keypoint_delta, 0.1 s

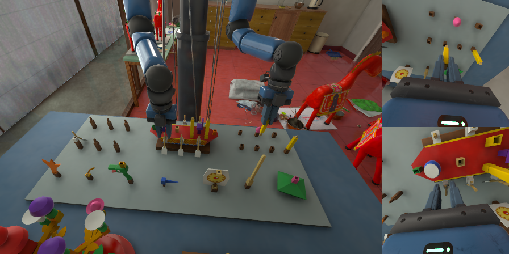R -80 458 439, 0 100 1, 100 0 -7, 24. L 294 403 466, 0 98 -21, 100 -1 -5, 12. Base. Camera 560, 3 69 72, 100 -4 0

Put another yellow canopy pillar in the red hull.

R497474500500501500500501500 L464486514492501501501500501 B500500500
